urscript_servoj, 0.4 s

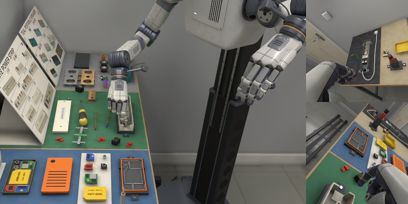R joints -4 33 -27 111 46 -55 -27, 389 -127 67, 1 6 -100, 57 82 5, 51, tips 15 0 124, 15 89 122, 6 44 74, -10 40 66, -21 39 60. L joints -9 75 41 120 78 -89 19, 428 455 466, 0 0 -100, -100 0 0, 96, tips 15 12 123, 21 -106 124, 4 -106 125, -13 -107 122, -28 -104 102. Torso joints 879. Base. Camera 1131 881 846, -58 -65 -49, -78 62 10
servoj([-0.0638, 0.5760, -0.4767, 1.9369, 0.7950, -0.9547, -0.4723]) # right
rq_move(119) # right
set_thumb([0.015, 0.000, 0.124]) # right
set_index([0.015, 0.089, 0.122]) # right
set_middle([0.006, 0.044, 0.074]) # right
set_ring([-0.010, 0.040, 0.066]) # right
set_little([-0.021, 0.039, 0.060]) # right
servoj([-0.1657, 1.3071, 0.7102, 2.0866, 1.3560, -1.5576, 0.3338]) # left
rq_move(0) # left
set_thumb([0.015, 0.012, 0.123]) # left
set_index([0.021, -0.106, 0.124]) # left
set_middle([0.004, -0.106, 0.125]) # left
set_ring([-0.013, -0.107, 0.122]) # left
set_little([-0.028, -0.104, 0.102]) # left
set_torso([0.879])
set_base([0.000, 0.000, 0.0000])

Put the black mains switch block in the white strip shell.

servoj([-0.0542, 0.4538, -0.4663, 1.9223, 0.5784, -0.9946, -0.2949]) # right
rq_move(183) # right
set_thumb([0.016, 0.019, 0.107]) # right
set_index([0.017, 0.071, 0.108]) # right
set_ring([-0.010, 0.040, 0.065]) # right
